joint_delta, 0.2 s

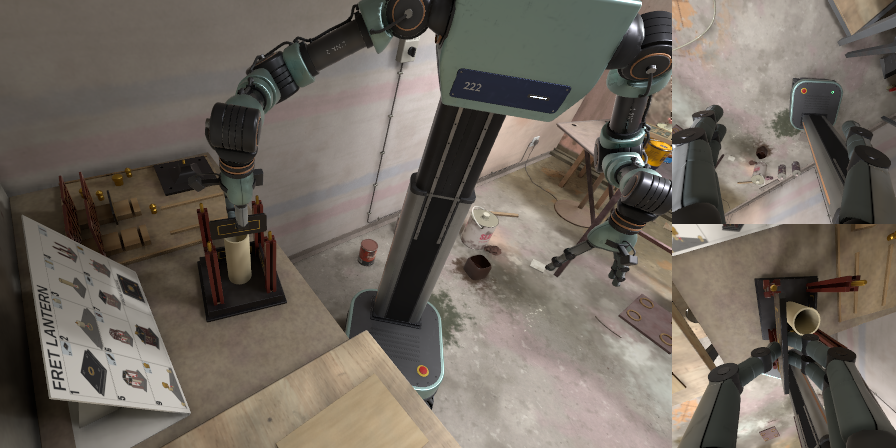R joints 5 57 102 54 -110 159, 394 -502 1134, -15 -10 -98, -85 -49 18, 2, tips 0 -10 145, 12 9 146, -12 8 146. L joints -25 26 137 25 -107 110, 270 286 1055, 0 0 -100, 0 -100 0, 126, tips 0 75 145, 12 -74 147, -12 -74 147. Torso joints 945. Base. Camera 948 -271 1669, -74 -4 -67, -15 98 11

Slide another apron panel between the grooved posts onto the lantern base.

R497491498485505492498t500507497i500494498m500493497 L501500500500500500500 B500500500
